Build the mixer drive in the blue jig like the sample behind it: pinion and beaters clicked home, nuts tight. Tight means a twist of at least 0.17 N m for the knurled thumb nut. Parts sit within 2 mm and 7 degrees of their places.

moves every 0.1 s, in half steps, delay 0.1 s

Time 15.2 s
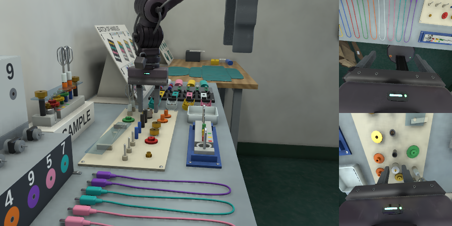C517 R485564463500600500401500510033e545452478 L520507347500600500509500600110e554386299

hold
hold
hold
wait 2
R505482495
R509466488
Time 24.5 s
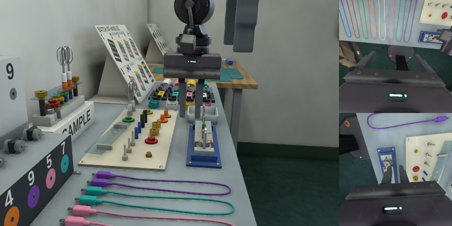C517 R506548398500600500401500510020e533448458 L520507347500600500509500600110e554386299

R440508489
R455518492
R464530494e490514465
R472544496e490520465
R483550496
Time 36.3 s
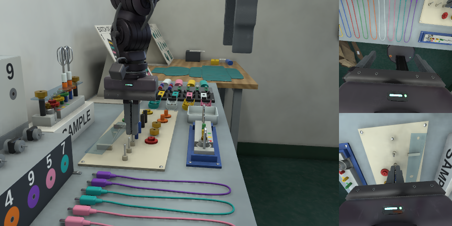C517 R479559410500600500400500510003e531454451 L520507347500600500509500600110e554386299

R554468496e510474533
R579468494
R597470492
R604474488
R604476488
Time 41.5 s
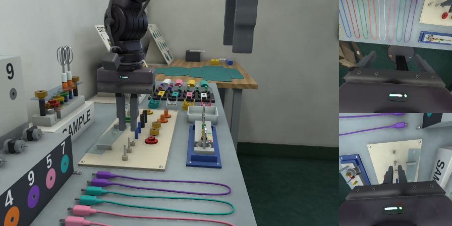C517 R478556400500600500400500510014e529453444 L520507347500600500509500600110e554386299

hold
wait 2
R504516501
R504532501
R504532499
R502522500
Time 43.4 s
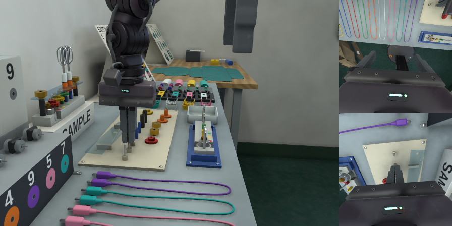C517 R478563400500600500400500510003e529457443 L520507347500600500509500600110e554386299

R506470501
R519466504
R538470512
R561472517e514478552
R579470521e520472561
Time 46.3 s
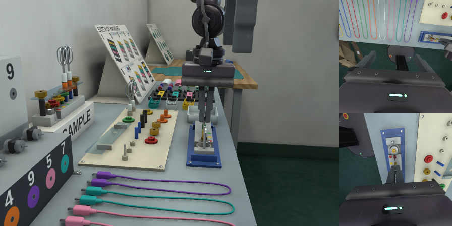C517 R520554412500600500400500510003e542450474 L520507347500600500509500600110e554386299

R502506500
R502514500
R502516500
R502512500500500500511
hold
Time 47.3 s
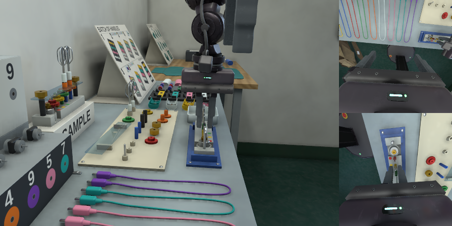C517 R521557412500600500400500510014e542452473 L520507347500600500509500600110e554386299

hold
hold
R502482500
R498466498
R483466489
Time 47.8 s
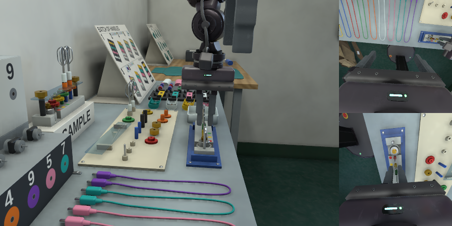C517 R520554412500600500400500510014e542450474 L520507347500600500509500600110e554386299

R467476481
R439488469
R417496460e461494437
R410498455
R408496455
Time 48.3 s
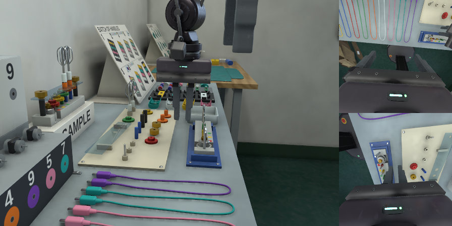C517 R502551403500600500400500510014e534449461 L520507347500600500509500600110e554386299

R412500455
R414500458
R426506464
R442516470
R463522484
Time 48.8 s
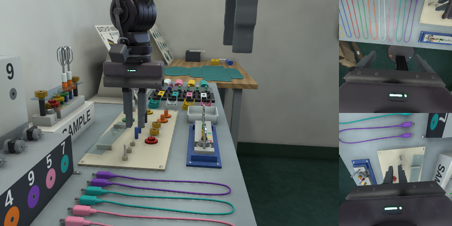C517 R480553392501600500400501510014e528453440 L520507347500600500509500600110e554386299

R482520494
R496512501
hold
R502498502500500502500
hold
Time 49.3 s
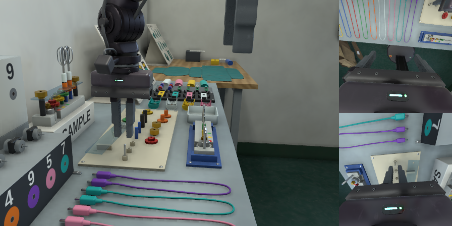C517 R477556391500600500400500510014e527455436 L520507347500600500509500600110e554386299

hold
hold
hold
R504516501
R504532499
R504532499
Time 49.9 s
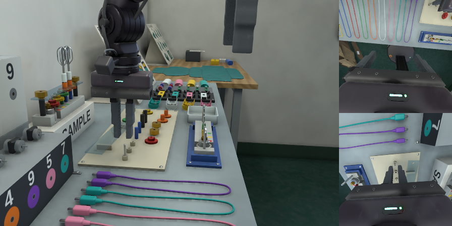C517 R477558391500600500400500510014e528457435 L520507347500600500509500600110e554386299

R502522500
R504512501
hold
hold
R502498502500500500487
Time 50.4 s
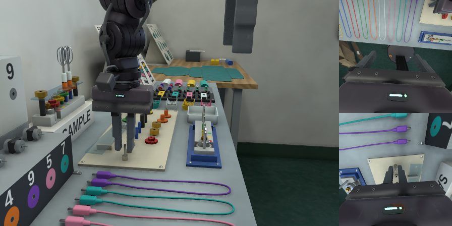C517 R478563390500600500400500510014e528459434 L520507347500600500509500600110e554386299

hold
hold
R502498502
hold
hold
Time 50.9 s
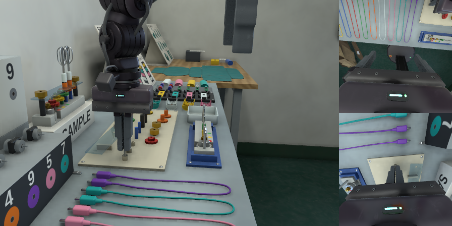C517 R477563391500600500400500510003e528459434 L520507347500600500509500600110e554386299

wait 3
R502482502
R507468503
R524464513e503472532
R545468527e506470554
R565468543
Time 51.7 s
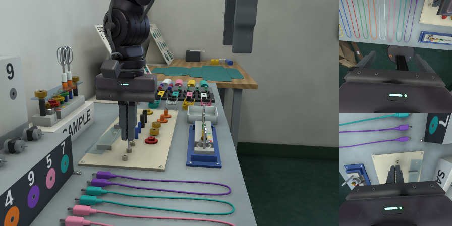C517 R482556393499600500400499510003e528453442 L520507347500600500509500600110e554386299

R581470551
R589472556
R590474553
R590476553e540480577
R588476552
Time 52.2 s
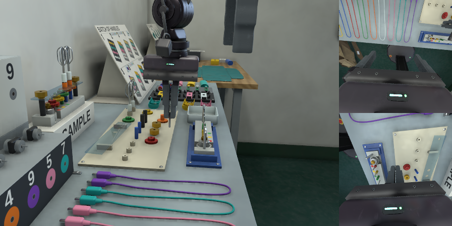C517 R505548408499600500400499510003e537447467 L520507347500600500509500600110e554386299

R583482547
R571492539
R547504528
R526512517
R512510506
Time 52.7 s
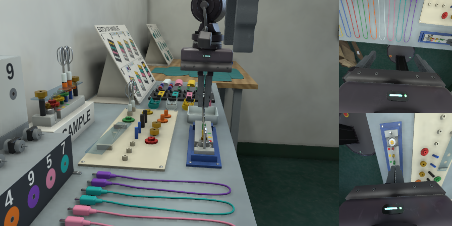C517 R521547418500600500400500510003e546447479 L520507347500600500509500600110e554386299

R504502499
hold
hold
hold
hold
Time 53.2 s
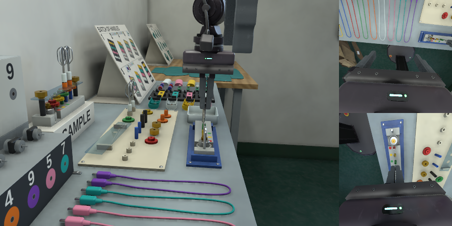C517 R521548418500600500400500510003e547447479 L520507347500600500509500600110e554386299

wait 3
R502512498
R502524498
R502522498
R502512500
hold
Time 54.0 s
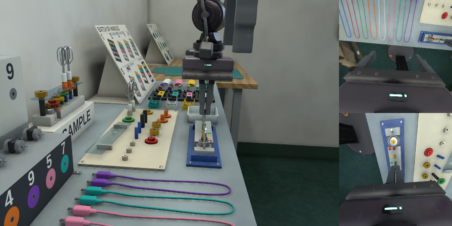C517 R521552418500600500400500510003e546450478 L520507347500600500509500600110e554386299

R502500500
hold
hold
R502512500
R502522500
R502522500e495508495
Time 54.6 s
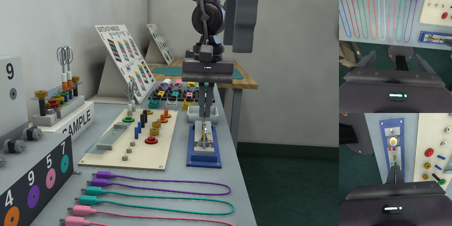C517 R521554418500600500400500510003e545451478 L520507347500600500509500600110e554386299

R502516500500500500511e494504493
R502508500
hold
hold
hold
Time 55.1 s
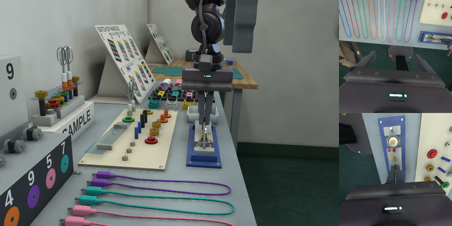C517 R521557418500600500400500510005e545452477 L520507347500600500509500600110e554386299

hold
hold
hold
hold
R502482500
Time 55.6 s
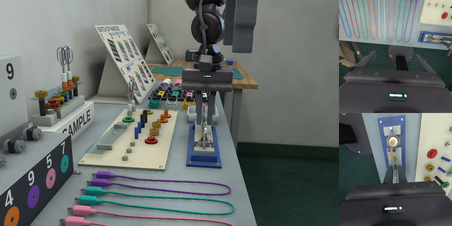C517 R521557418500600500400500510014e545452477 L520507347500600500509500600110e554386299

R500466498
R485466499
R467474501500500500507
R439486504
R417496507e475492473
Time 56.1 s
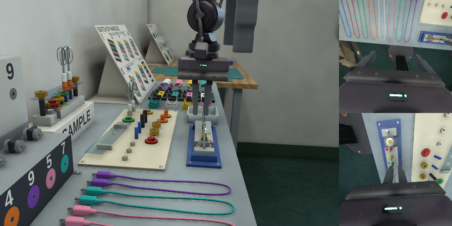C517 R516551418500600500400500510014e544448476 L520507347500600500509500600110e554386299

R405498507e471496462
R403498508e468500460
R411500506e469506456
R419504506e469506454
R438516506
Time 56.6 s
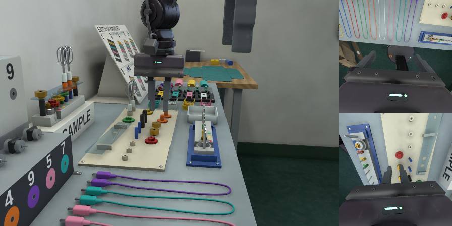C517 R490551420500600500400500510021e536448465 L520507347500600500509500600110e554386299

R454522504
R474526502
R490522500
R500514500
hold
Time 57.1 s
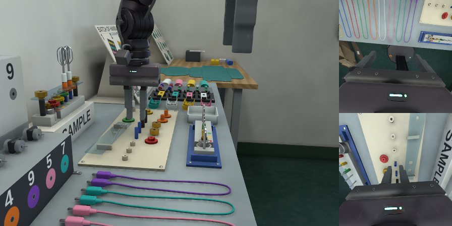C517 R480557421500600500400500510021e533452459 L520507347500600500509500600110e554386299

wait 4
R502498500
hold
hold
R502516500
R504534499
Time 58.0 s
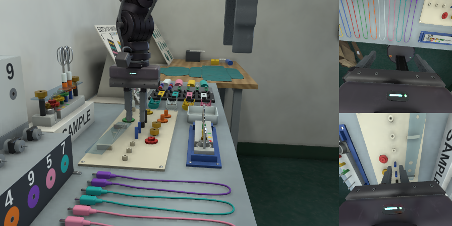C517 R480558421500600500400500510021e533453459 L520507347500600500509500600110e554386299

R504534499
R502522500
R502512500
hold
hold
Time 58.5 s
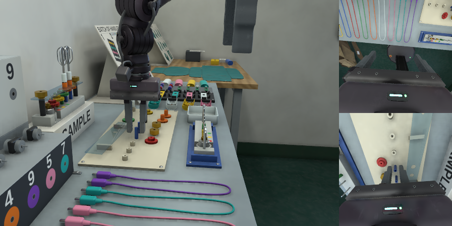C517 R480565421500600500400500510021e533457457 L520507347500600500509500600110e554386299

R502498502500500502487
hold
hold
hold
hold
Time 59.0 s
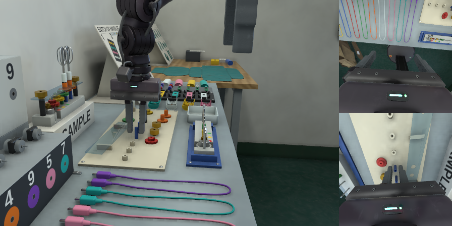C517 R480565421499600500400499510009e533457458 L520507347500600500509500600110e554386299

hold
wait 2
R504482499
R512468499
R535460502
R564456504e519468545
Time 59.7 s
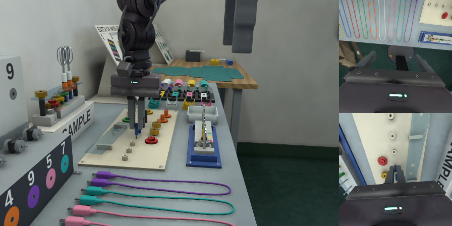C517 R482560421499600500400499510008e535453462 L520507347500600500509500600110e554386299

R583452506
R596454507
R598456506
R597458504500500498500
R591466504e536486539
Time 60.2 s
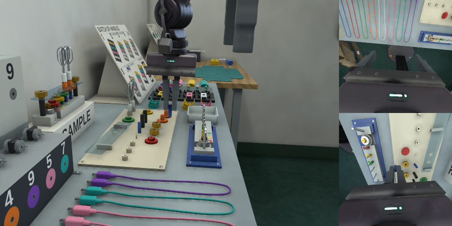C517 R506548423499600500400499510008e546446478 L520507347500600500509500600110e554386299

R579478504e529486530
R556494504
R533506501
R516506498
R506502499
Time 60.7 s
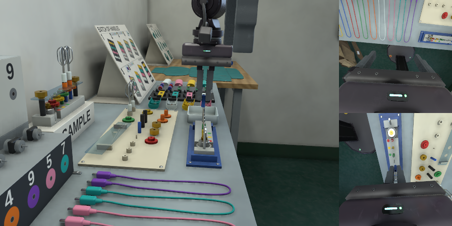C517 R522545424499600500400499510008e551445484 L520507347500600500509500600110e554386299

hold
hold
hold
hold
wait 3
R502512500
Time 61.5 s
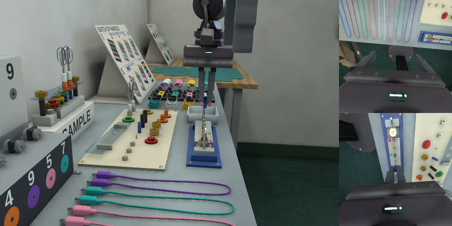C517 R522545424500600500400500510008e551445484 L520507347500600500509500600110e554386299

R502524500
R502524500
R502518500
R502512500
R502508498
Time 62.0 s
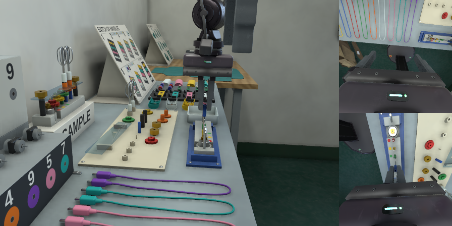C517 R522551424500600500400500510008e550448483 L520507347500600500509500600110e554386299

hold
R502500500
hold
hold
R502510500
R502522500
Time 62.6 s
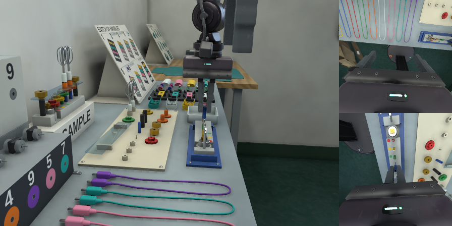C517 R522553424500600500400500510008e550449483 L520507347500600500509500600110e554386299

R502526500
R502526500
R502522500
R502514500500500500508
R502506500
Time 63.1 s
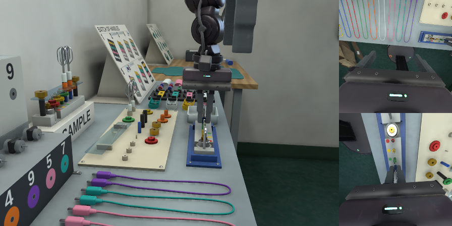C517 R522559424500600500400500510008e549452482 L520507347500600500509500600110e554386299

hold
hold
hold
hold
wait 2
R502480498
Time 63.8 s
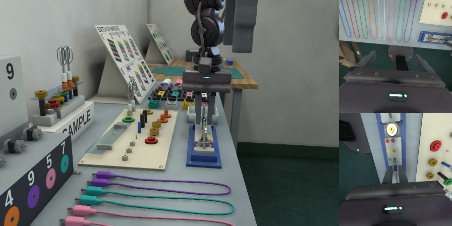C517 R522559424500600500400500510016e549452482 L520507347500600500509500600110e554386299

R502462498
R496452499e503472503 Le498502502
R486454503500500500504
R463468507
R437486510
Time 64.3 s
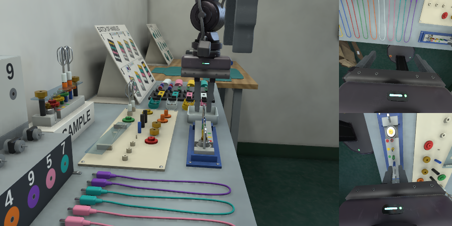C517 R519549424500600500400500510016e550447482 L520507347500600500509500600110e554386299

R417496513
R409498517
R411498516e469496464
R415498513e466496459 Le494504501
R427504513e469502462
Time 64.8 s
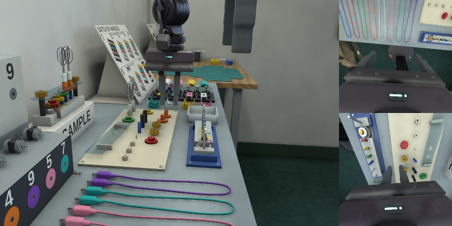C517 R495549428500600500400500510020e542446474 L520508347500600500509500600110e554386299

R441512509
R457526508
R470532505
R486530501
R496524501
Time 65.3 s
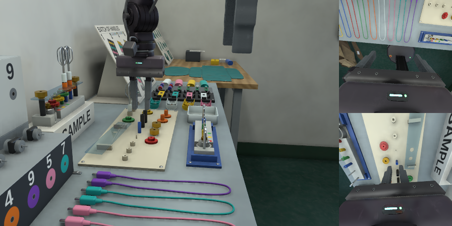C517 R482555431500600500400500510020e537450466 L520507347500600500509500600110e553386299

R500514502
hold
hold
hold
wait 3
R504516499
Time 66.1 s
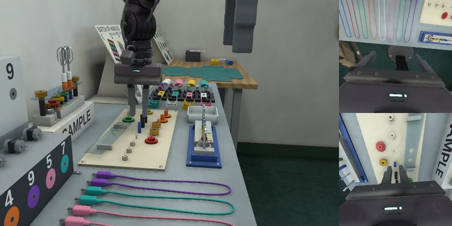C517 R481557431500600500400500510020e537452466 L520507347500600500509500600110e553386299

R504532499
R504532499
R502522498
R502512498
hold
